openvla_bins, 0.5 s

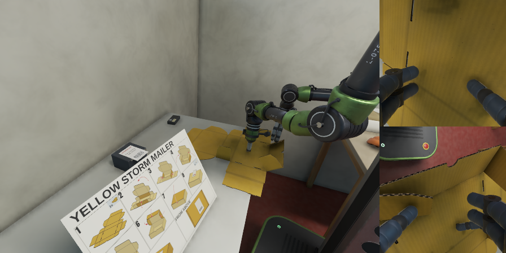R 446 63 926, -30 95 3, -48 -12 -87, 61, tips 0 -40 146, 12 38 147, -12 38 147. L 318 91 968, 14 51 85, -23 85 -47, 60, tips 0 39 146, 12 -38 147, -12 -38 147. Base. Camera 582, 0 -88 -48

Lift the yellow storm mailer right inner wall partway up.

133 100 158 122 181 162 123 128 129 127 128 128 128 128 128 128 128 128 128 128 128 128 151 128 128 128 128 128 128 128 128 128 128 128 128
